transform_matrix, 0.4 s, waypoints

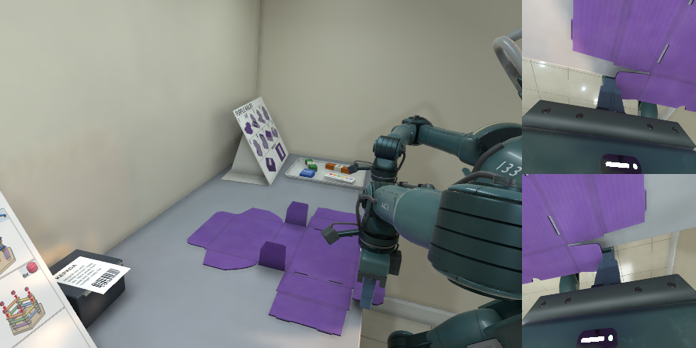R 316 -193 37, -1 -1 -100, -1 -100 1, 0. L 322 179 35, -1 2 -100, 0 -100 -2, 0. Base. Camera 357 757 480, 29 -89 -35, -94 -33 5
right matrix: 1.000 -0.007 -0.006 0.316 -0.007 -1.000 -0.015 -0.193 -0.006 0.015 -1.000 0.037; gripper: 0.000
left matrix: 1.000 -0.004 -0.008 0.322 -0.004 -1.000 0.025 0.179 -0.008 -0.025 -1.000 0.035; gripper: 0.000
base: 0.000 0.000 0.000

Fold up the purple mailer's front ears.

right matrix: 1.000 -0.007 -0.004 0.317 -0.007 -1.000 -0.006 -0.202 -0.004 0.006 -1.000 0.022
left matrix: 1.000 -0.004 -0.008 0.322 -0.004 -1.000 0.010 0.189 -0.008 -0.010 -1.000 0.021; gripper: 0.005
